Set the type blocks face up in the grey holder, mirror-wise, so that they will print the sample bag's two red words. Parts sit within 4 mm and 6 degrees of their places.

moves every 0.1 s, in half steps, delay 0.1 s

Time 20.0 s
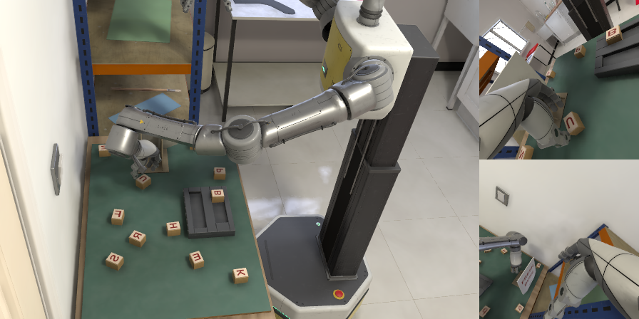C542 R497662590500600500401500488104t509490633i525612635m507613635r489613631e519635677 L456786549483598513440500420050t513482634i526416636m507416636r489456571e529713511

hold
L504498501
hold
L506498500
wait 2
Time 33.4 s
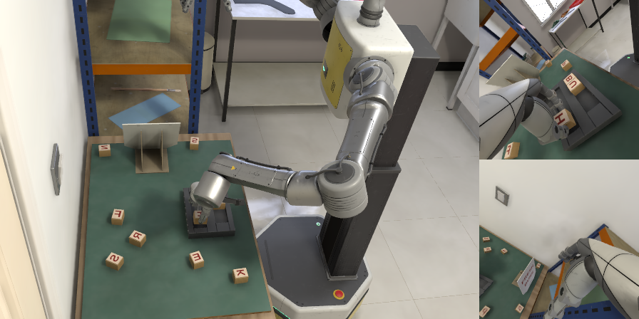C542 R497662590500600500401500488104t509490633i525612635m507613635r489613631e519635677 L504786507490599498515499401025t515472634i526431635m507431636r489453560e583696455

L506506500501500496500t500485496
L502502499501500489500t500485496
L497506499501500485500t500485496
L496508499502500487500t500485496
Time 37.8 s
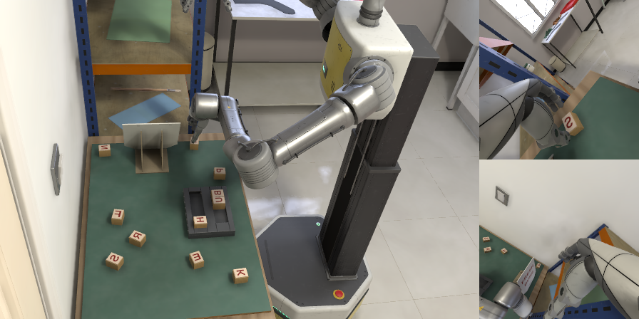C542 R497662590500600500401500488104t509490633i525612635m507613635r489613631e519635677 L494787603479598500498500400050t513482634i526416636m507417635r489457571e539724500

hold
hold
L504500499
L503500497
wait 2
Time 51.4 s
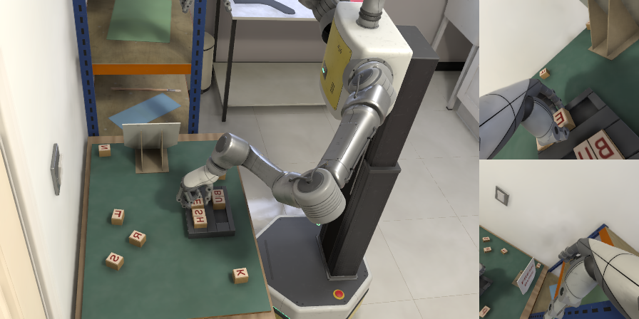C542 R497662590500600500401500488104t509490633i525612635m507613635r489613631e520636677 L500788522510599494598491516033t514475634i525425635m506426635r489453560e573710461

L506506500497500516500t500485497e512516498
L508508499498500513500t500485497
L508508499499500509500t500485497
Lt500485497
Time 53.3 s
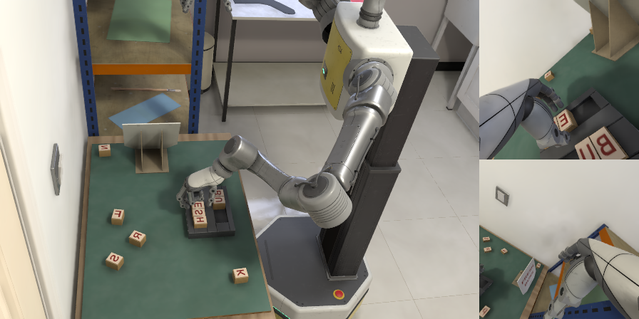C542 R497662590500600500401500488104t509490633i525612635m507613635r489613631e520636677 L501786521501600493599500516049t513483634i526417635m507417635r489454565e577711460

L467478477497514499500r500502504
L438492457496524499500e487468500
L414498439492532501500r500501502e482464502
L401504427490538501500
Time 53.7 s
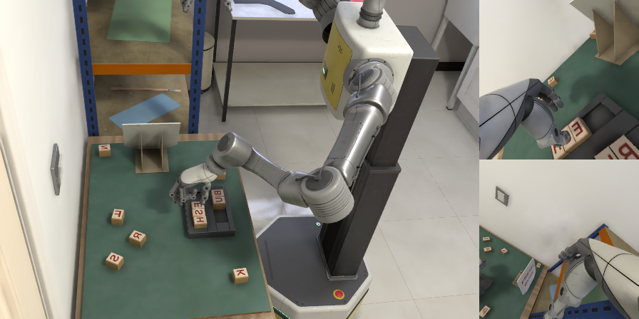C542 R497662590500600500401500488104t509490633i525612635m507613635r489613631e520636677 L494782516501600491600500506049t513482634i526417635m507416635r489456570e576705459

L396508424490540501500
L399510425490540503500
L405510432491538505500
L425512444493530504500
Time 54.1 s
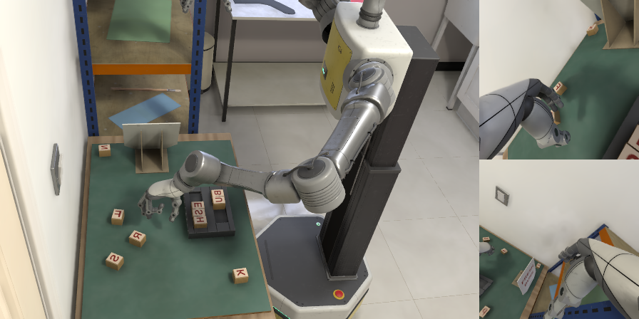C542 R497662590500600500401500488104t509490633i525612635m507613635r489613631e520636677 L473784500498599484598499479049t513482634i526417635m507416635r489457572e570700461

L447510460495522504500e459492524
L470506478497512503500e470496518
Le483496512
L500500500
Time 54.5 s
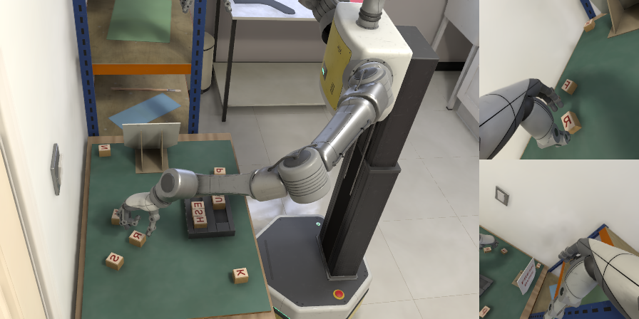C542 R497662590500600500401500488104t509490633i525612635m507613635r489613631e520636677 L460786491493598482593500463049t513482634i526417635m507416635r489457572e563697465

L503500501498500501500
hold
L501498502
hold
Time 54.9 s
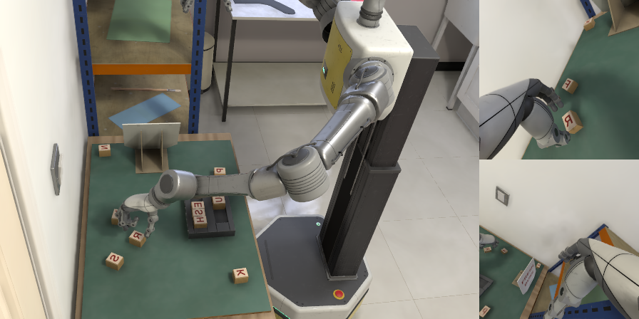C542 R497662590500600500401500488104t509490633i525612635m507613635r489613631e520635677 L460787490493598481593499463049t513482634i526417635m507416635r489457572e562697465

hold
L503510503
L503524503501500502500t500498500i500502500m500502500
L503532503t501495500i500505500m500505500
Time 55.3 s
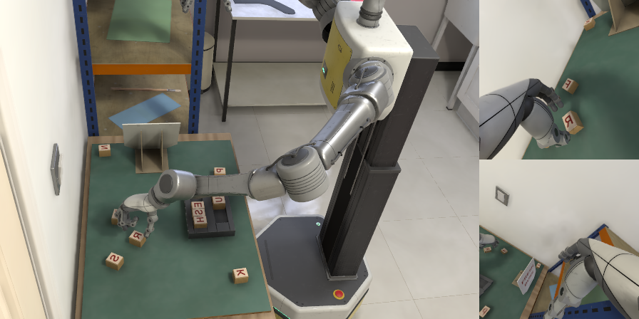C542 R497662590500600500401500488104t509490633i525612635m507613635r489613631e520635677 L460788490493598481593499463049t513482634i526417635m507416635r489457572e562698466

L501530504t501494500m500505500
L503522503t501495500i500505500m500505500
L503510503t501495500i500505500m500505500
L503502503t501496500i500505500m500505500
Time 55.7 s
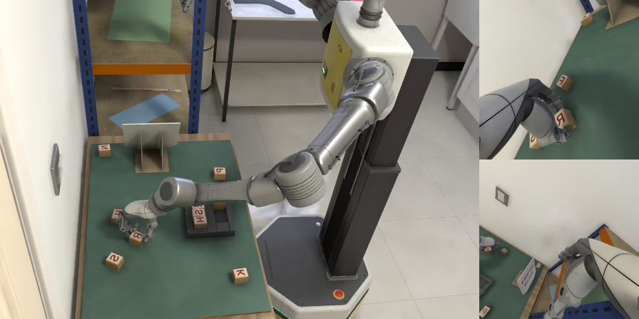C542 R497662590500600500401500488104t509490633i525612635m507613635r489613631e520635677 L460794491492598481593500463037t514476634i526423635m507422635r489457572e562703467

L503498503t500500499i500501500m500505500
L503486501t500495499i500502499m500502499r500500499
L503470501t501489498i499504499m500504498r500500497
L503446503t501483497i499506499m499505498
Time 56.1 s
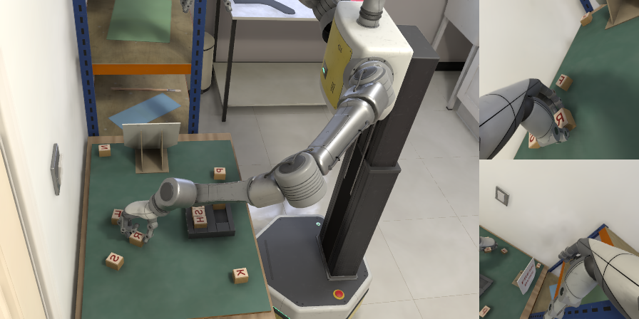C542 R497662590500600500401500488104t509490633i525612635m507613635r489613631e520635677 L460794491492598481593500463036t514477634i526425635m507425636r489457571e562703466

L506430506t501485497r500500497
L520436523499494498500t501485497i499508499m499507498r500500497
L538454540499484496500t501486497i499509498r500500497
L564476563498474494500t501486497r500500497
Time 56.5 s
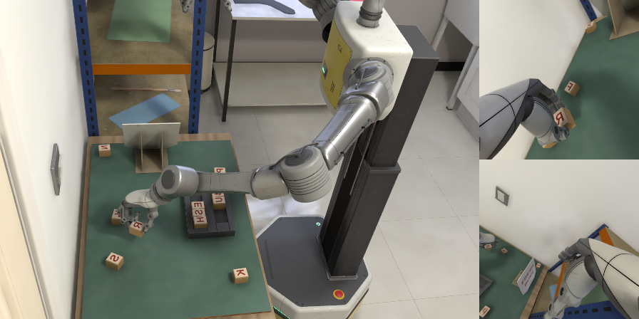C542 R497662590500600500401500488104t509490633i525612635m507613635r489613631e520635677 L461782492492598481593500464033t515474634i525424636m506424635r490457568e564695464

L584492585498466492500t501486497r500500497e511512494
L596498595498462492500t501485496i499508498r500499497e499522503
L597502599499460492500t501485497m500507498r500499497e487526511
L597502599499460492500t501485497e476530518
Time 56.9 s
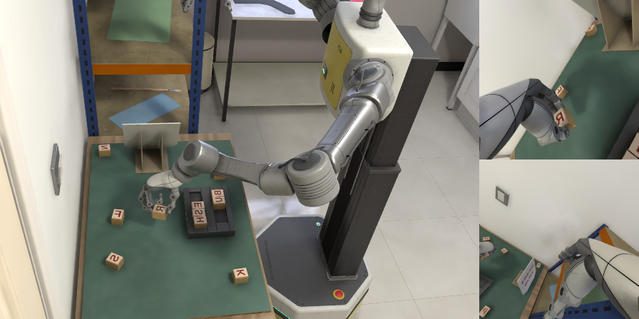C542 R497662590500600500401500489104t509490633i525612635m507613635r489613631e520636677 L477779507501598479599496485033t514474634i525425635m506425635r490456564e567697462

L590506593499464492500t500485497r500499498e466530525
L575506577499470492500t500485497
L556506558499478492500t500485497r499499499
L534504535500486494500t500485497r499498499
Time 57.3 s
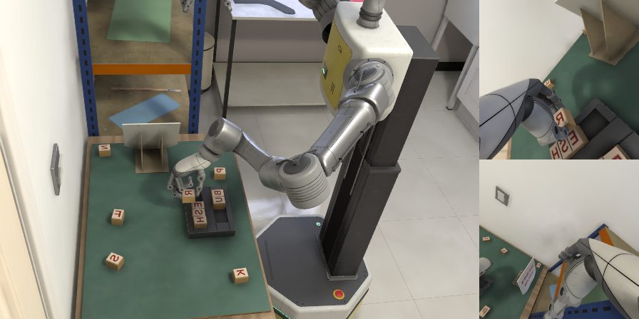C542 R497662590500600500401500488104t509490633i525612635m507613635r489613631e520636677 L495780525510598481599492511033t514474634i525425635m507425635r489455561e563703466

L516502516t500485497
L506500506t500485497
Lt500485497
Lt500485497
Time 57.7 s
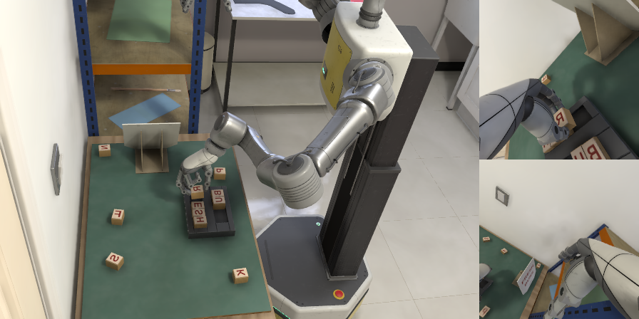C542 R497662590500600500401500488104t509490633i525612635m507613635r489613631e520636677 L499781529514597482598489517033t514474634i525425635m507425635r489453560e561706468

Lt500485496
Lt500485496
Lt500485496
L501502502t499485497
L501514502t499485497
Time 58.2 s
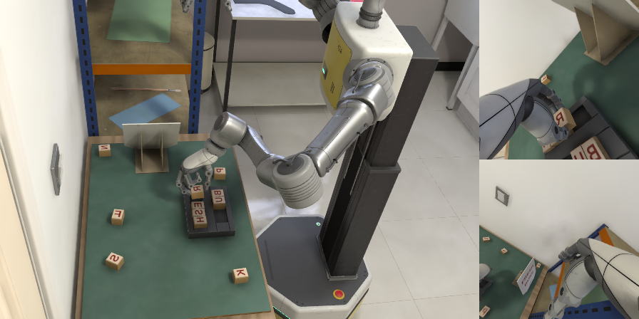C542 R497662590500600500401500488104t509490633i525612635m507613635r489613631e520636677 L499781530514597482598489517033t514474634i525425635m507425635r488453560e561706468

L501526502498500501500t499485497
L503530501t499485497
L503526503t499485497
L501516502499502504500t499485497
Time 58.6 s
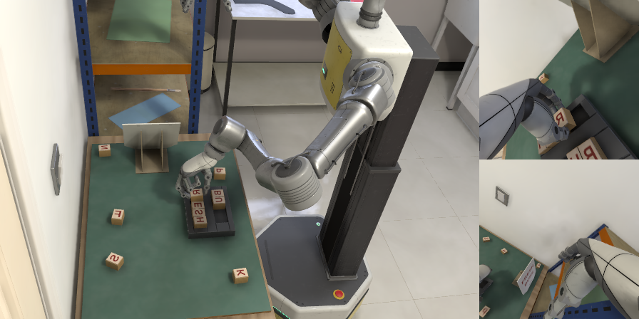C542 R497662590500600500401500488104t509490633i525612635m507613635r489613631e520636677 L499786529514597481598489517033t514475634i525425635m507425635r488453560e560709469

L499506498500500506500t499485497i500507499
L504504499497500511500t499485496
L508506499497500516500t499485496
L508508499498500513500t499485496i499507498
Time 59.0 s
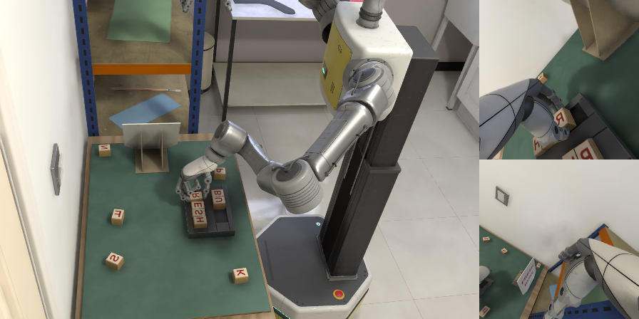C542 R497662590500600500401500488104t509490633i525612635m507613635r489613631e520636677 L499788529508598480598495517033t514475634i526425636m507425635r488453560e562713468

L506510498499500509500t499485496
Lt499485497
Lt499485497
L503498503t499485497
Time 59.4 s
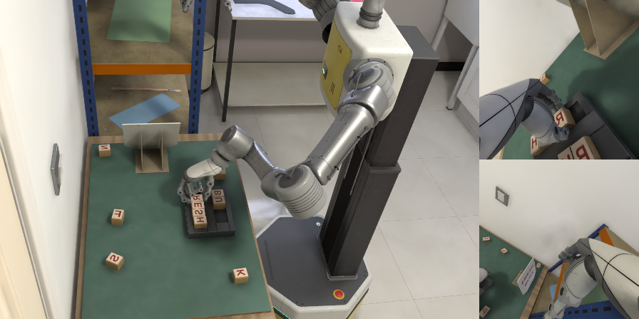C542 R497662590500600500401500488104t509490633i525612635m507613635r489613631e520636677 L500790529503598479599501517033t514475634i526425635m507425635r488453560e564715468

Lt499485497
L503498501t499489498i500505499m500505499
Lt500496500i500502500m500502500
L502500499t500501500i500499500m500499500
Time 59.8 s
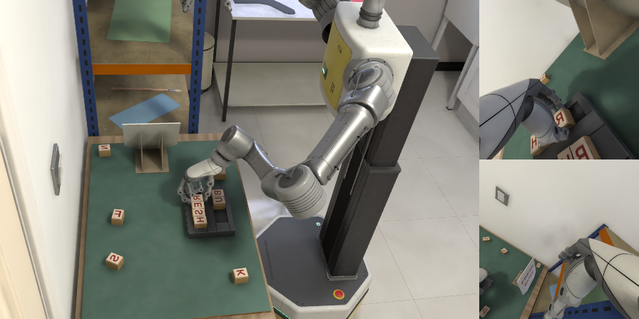C542 R497662590500600500401500488104t509490633i525612635m507613635r489613631e520636677 L500790529503598479599501517033t514475634i526425635m507425635r488453560e564715468

hold
Lt500501500i500499500m500499500
L503498501i500499500m500499500
L503494501t500503500i500497500m500497500
L503486501t499506500i500493500m500493500r500502503
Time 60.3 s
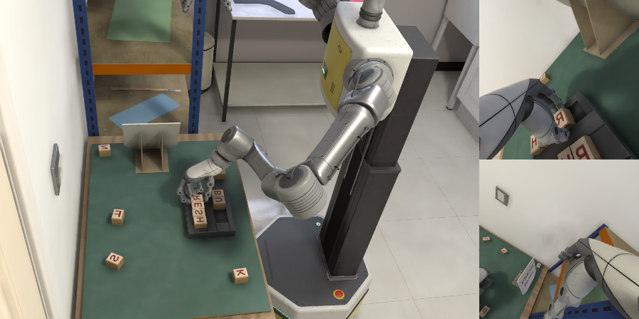C542 R497662590500600500401500488104t509490633i525612635m507613635r489613631e520636677 L500790528503598479599501517037t514477635i526424635m507423636r488453560e564715468

L501474504r500501505e493480498
L501462504t500503500r500501506
L497456503500498500500r501501506
L482466495502486499500r501501505
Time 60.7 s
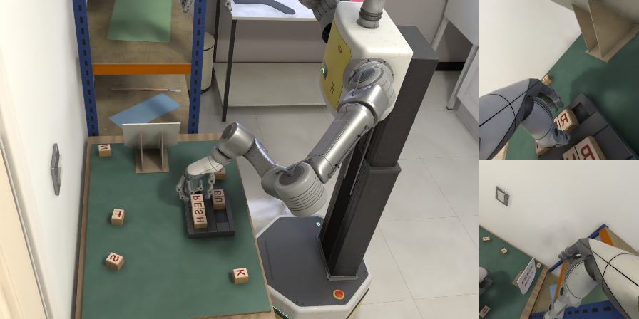C542 R497662590500600500401500488104t509490633i525612635m507613635r489613631e520635677 L500786528503598479599501517049t513482635i526417635m507417636r489454565e564711467

L460478487504472501500r500502504
L430490478507452502500r500501503
L406496469509434503500e446516547
L390498464508424506500e437518558
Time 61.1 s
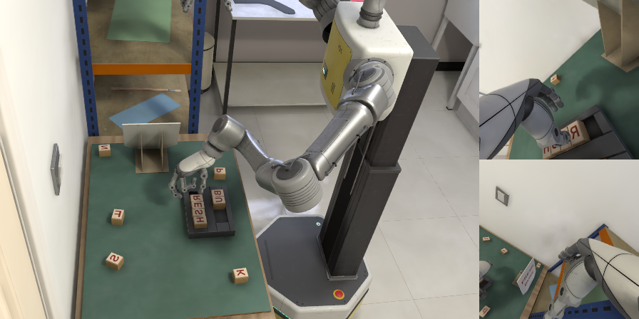C542 R497662590500600500401500488104t509490633i525612635m507613635r489613631e520636677 L492781526506598483594500535050t513482634i526417635m507416636r489456570e560710470

L385500461507422508500e432522570
L385506461507420510500e431528581
L387508462506420513500e429528594
L390512464504422513500e428526609
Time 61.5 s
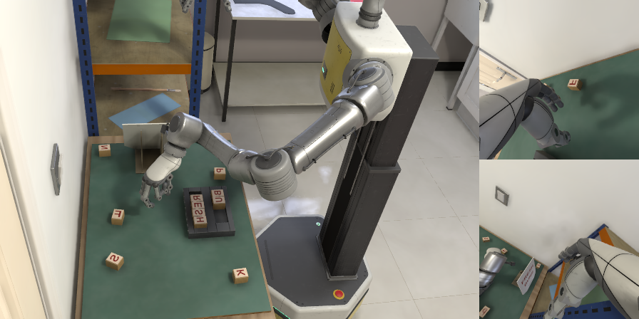C542 R497662590500600500401500488104t509490633i525612635m507613635r489613631e520635677 L465783517508600496555499583050t513482634i526417635m507416636r489456571e543716487

L397512466502426512500e426520624
L418512474499440511500e438514621
L442508483497458509500
L469504489496476508500
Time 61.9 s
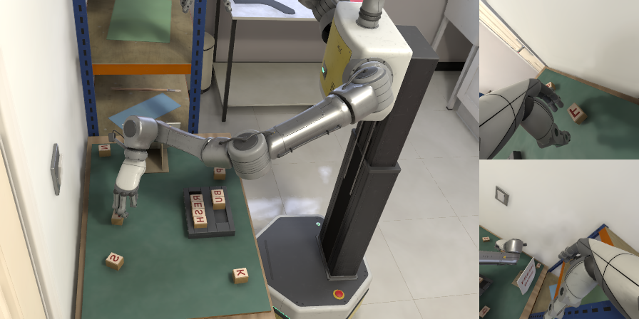C542 R497662590500600500401500488104t509490633i525612635m507613635r489613631e520635677 L447786511504600501515498599050t513482634i526417635m507416636r489456571e533718505

L490502495497490505500
hold
L502500499499500503500
hold
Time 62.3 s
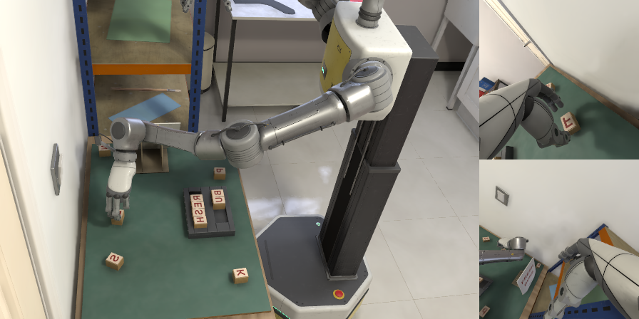C542 R497662590500600500401500488104t509490633i525612635m507613635r489613631e520635677 L443787510500600500504500600050t513482634i526417635m507416636r489456571e530719513

hold
hold
hold
hold
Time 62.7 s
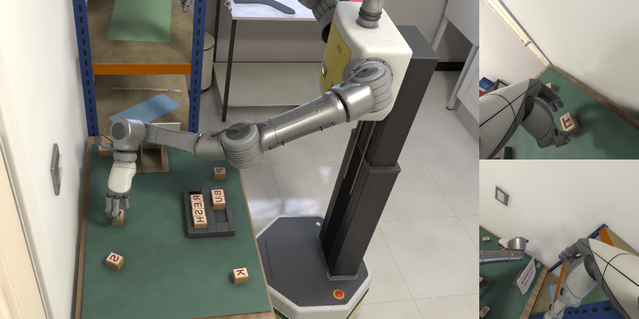C542 R497662590500600500401500488104t509490633i525612635m507613635r489613631e520635677 L442787510500600500504500600050t513482634i526417635m507416636r489456571e530719513

hold
L504496501
L506496500
hold
hold
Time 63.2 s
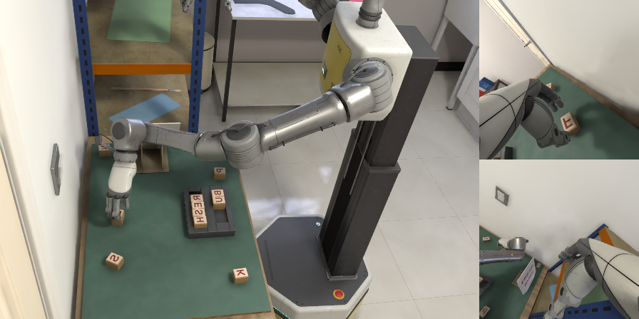C542 R497662590500600500401500488104t509490633i525612635m507613635r489613631e520635677 L443787509500600500504500600050t513482634i526417635m507416636r489456571e530719513

hold
L503512501
L503526501500498500500t500498500i500502500m500503500
L504532501t501494500i500505500m500506500
L504528501i500505500
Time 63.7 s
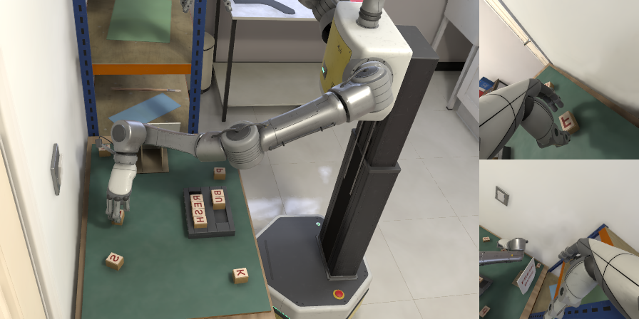C542 R497662590500600500401500488104t509490633i525612635m507613635r489613631e520635677 L443790509500600500504500600049t513482634i526417635m507417636r489456571e530720514

L504520501t501495500i500505500m500506500
L504510501t501495500i500505500m500506500
L504502501t501495500i500505500m500506500
L504498501t500500499i500505500m500501500
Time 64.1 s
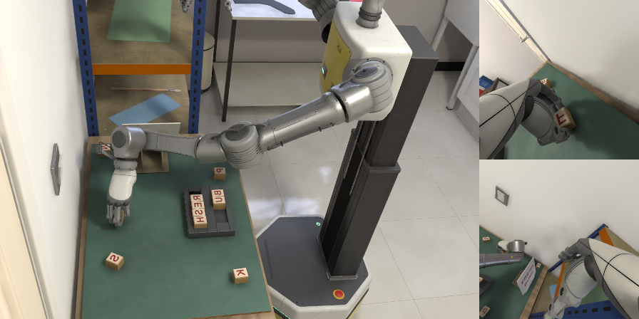C542 R497662590500600500401500488104t509490633i525612635m507613635r489613631e520635677 L443794509500600500503500600036t514476635i526423636m507424636r489456571e530723517

L504486501t500495499i499502500m500503499
L505468503t501489498i499504499m500505498r500500498
L504436501t502483496i499505498m500508497r500500497
L505412503500504500500t501484496i499506498r500500497e496456468
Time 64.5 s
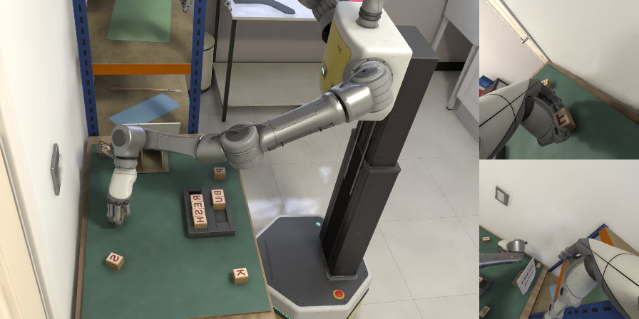C542 R497662590500600500401500488104t509490633i525612635m507613635r489613631e520635677 L443792509500600500503500600035t514476634i525425636m507425636r489456571e530722515

L509410503500518500500t501484496i499507498m499509497r500500497e503456451
L519424507502534499500t501485497r500500497e515462434
L529454512501554497500t501485497r500500497e535474420
L534476514501572497500t501485497m500509497r500500497
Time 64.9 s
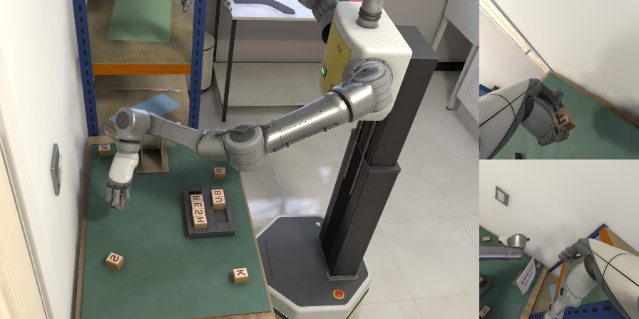C542 R497662590500600500401500488104t509490633i525612635m507613635r489613631e520635677 L444776510500600500515500599033t514475634i525425635m506425636r489456567e532714503

L539492517504582499500t501484497r500499497
L539494517504584499500t501484497r500499497
L540498519503586497500t501484497r500499497e557480427
L540498521503586497500t501484496r500499498e555474434
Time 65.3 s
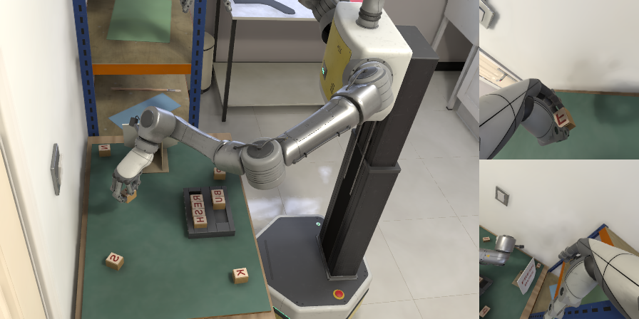C542 R497662590500600500401500488104t509490633i525612635m507613635r489613631e520636677 L451773513501600501564499577033t514475634i525425635m507426636r489455563e543710485

L540498521502586499500t501484496e553474441
L540498519502586499500t501484496r500498499
L540498519503586497500t501485496
L538498519503586497500t501485497
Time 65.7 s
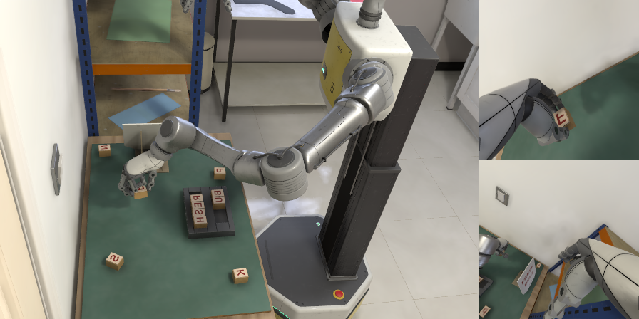C542 R497662590500600500401500488104t509490633i525612635m507613635r489613631e520636677 L459773517503600500596497527033t514475634i525425635m507425636r489454561e554705472

L538498521501586497500t500484497
L538498521501586497500t500484497i500507499e508448487
L538496521501584497500t500484497
L538494519502584499500t500484496
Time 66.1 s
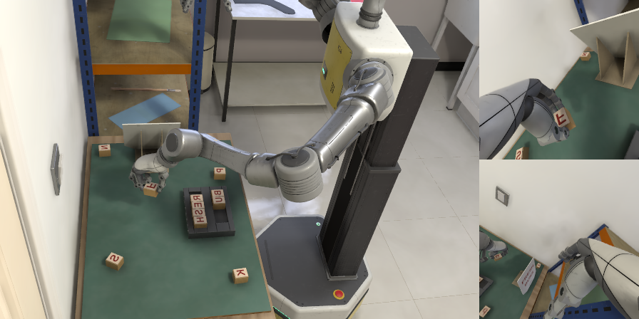C542 R497662590500600500401500488104t509490633i525612635m507613635r489613631e520636677 L467773521505600498594495467033t514475634i525425635m507426636r489453560e560697467

L538498519499586498500t500484496
L538496521499586498500t500484496
L539496523499586498500t500484496
L539496523501584497500t500484496
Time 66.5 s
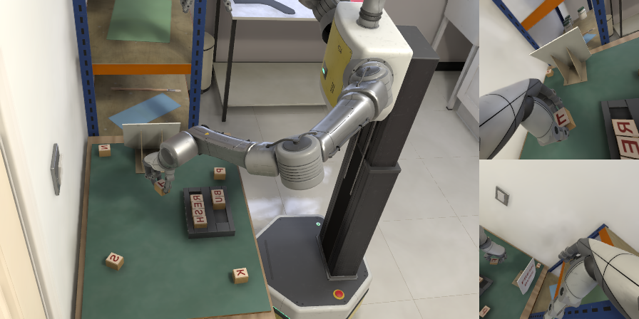C542 R497662590500600500401500488104t509490633i525612635m507613635r489613631e520636677 L474773524503600494559494420033t514475634i526425636m507425636r489453560e559689467

L539496523499586498500t500484496
L541498523499586498500t500484496
L541498523497586499500t500485496
L541498523497586499500t500485496e459514536
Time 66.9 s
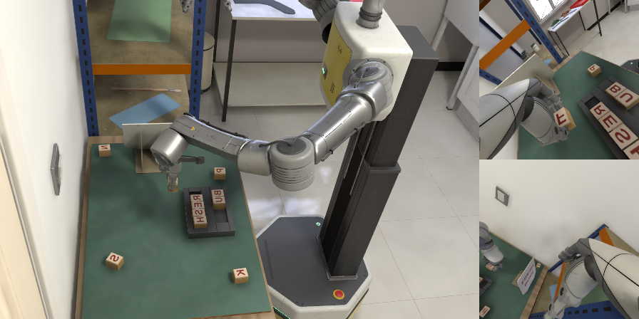C542 R497662590500600500401500488104t509490633i525612635m507613635r489613631e520635677 L482773528499600493504493400033t514475634i526425636m507425636r489453560e555694470

L539500523497586499500t500485496e458506539
L538502521497586499500t500484497
L540510521497586499500t500484497
L540516519497586499500t500484497
